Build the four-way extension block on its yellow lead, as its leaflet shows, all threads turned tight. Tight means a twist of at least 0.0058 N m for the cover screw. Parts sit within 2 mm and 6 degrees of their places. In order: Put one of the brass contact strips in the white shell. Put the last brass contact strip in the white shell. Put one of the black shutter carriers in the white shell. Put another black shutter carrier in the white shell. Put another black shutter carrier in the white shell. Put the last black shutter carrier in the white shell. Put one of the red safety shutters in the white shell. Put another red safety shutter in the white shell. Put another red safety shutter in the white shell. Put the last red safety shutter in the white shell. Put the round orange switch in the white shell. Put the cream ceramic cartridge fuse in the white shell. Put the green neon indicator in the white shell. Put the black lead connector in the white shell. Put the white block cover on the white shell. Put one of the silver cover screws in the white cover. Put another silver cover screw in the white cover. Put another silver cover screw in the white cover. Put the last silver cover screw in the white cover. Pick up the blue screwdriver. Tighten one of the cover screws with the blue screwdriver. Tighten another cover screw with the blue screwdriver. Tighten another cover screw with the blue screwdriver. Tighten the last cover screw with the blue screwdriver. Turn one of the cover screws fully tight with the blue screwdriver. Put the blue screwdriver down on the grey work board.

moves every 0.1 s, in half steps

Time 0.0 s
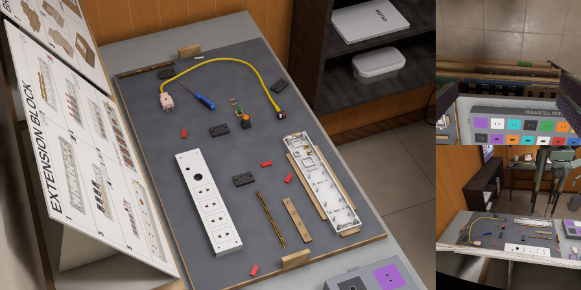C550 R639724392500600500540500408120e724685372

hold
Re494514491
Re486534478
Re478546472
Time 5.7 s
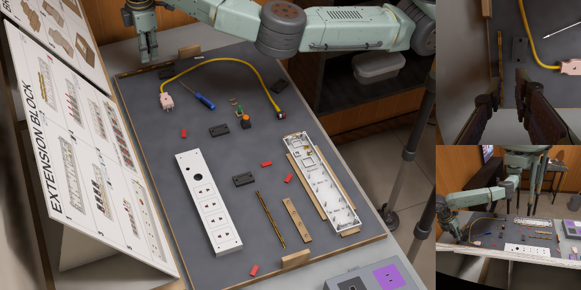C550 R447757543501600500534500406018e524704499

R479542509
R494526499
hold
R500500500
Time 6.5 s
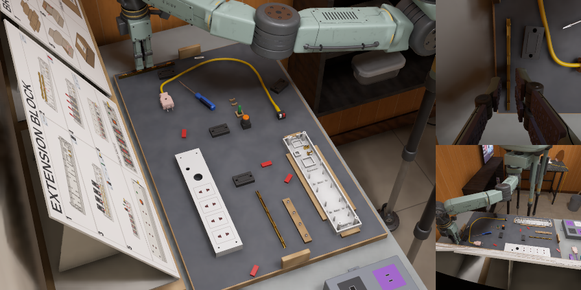C550 R444764544500600500535500406019e523708501

R500538500
R500534500
R500522500
R498510501
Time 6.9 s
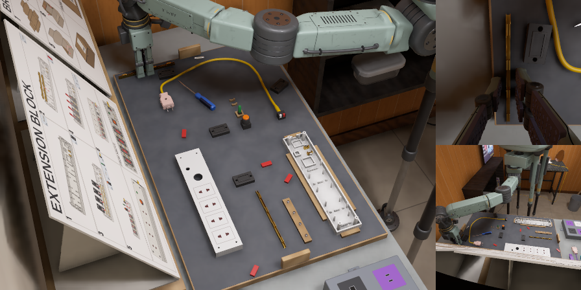C550 R444770544500600500535500406018e523711500

hold
R501500502500500500481
hold
hold
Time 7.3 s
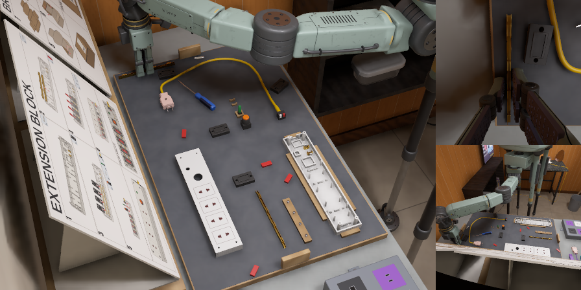C550 R444770544500600500535500406007e523711500

hold
hold
hold
hold
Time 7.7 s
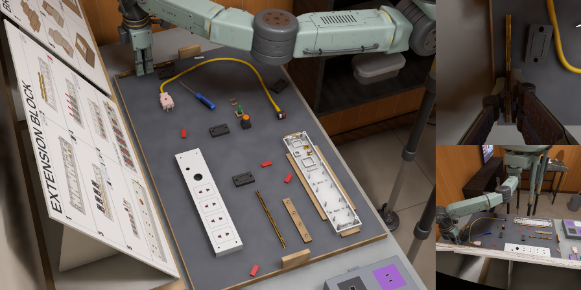C550 R444770544500600500535500406004e523711500

hold
hold
hold
R500480500
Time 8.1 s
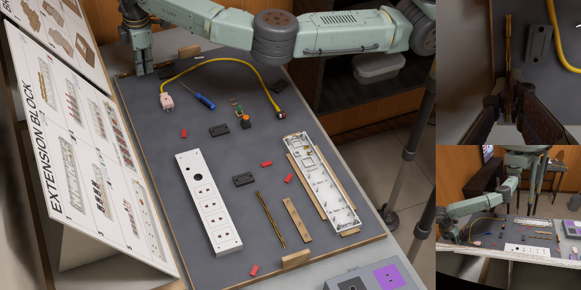C550 R444770544500600500535500406004e523711500

R502460496
R516442485500494500500
R536440465500484500500
R557460444500476500500
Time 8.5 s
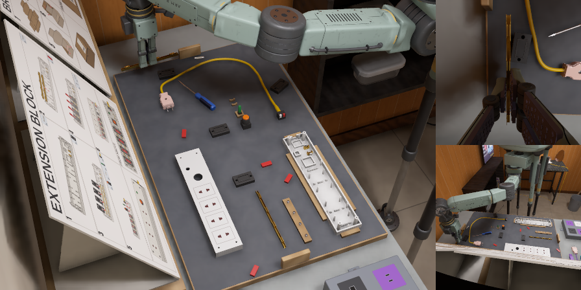C550 R449759540499600499541500409004e525705495

R572484427502470499500
R581500419500466497500e562476396
R583502418500464497500
R586500418500464497500
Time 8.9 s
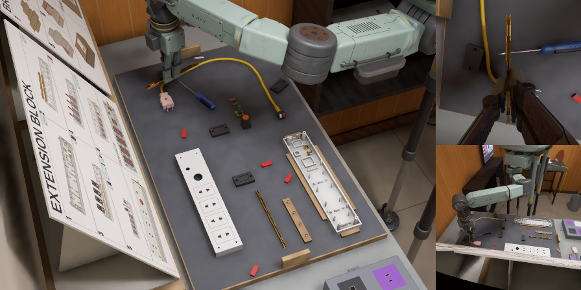C550 R465758523499600499562500421004e538700474

R584500417500464497500
R584500417500464497500
R582502421502466499500
R584502419502464499500
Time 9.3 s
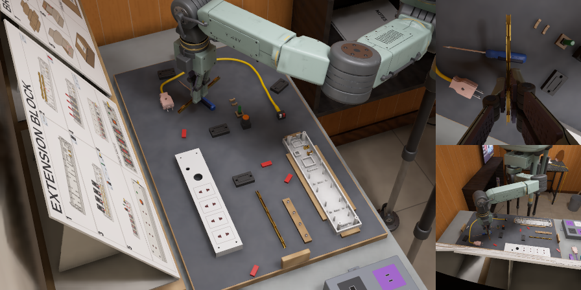C550 R482758507499600500579501439004e555697457

R581500419500464497500
R583500418500464497500
R582500421500466497500
R581500419500466500500
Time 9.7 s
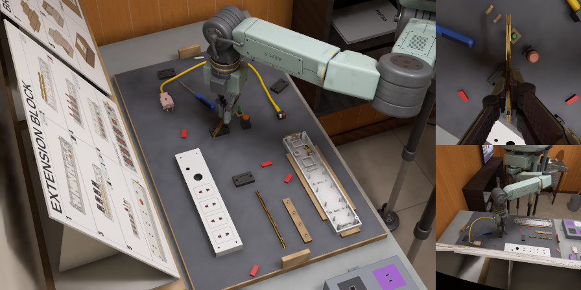C550 R499758490500600500592500461004e575694446

R583500418499464498500
R582500421500466497500
R581500419500466497500
R581500419500466500500e606512484
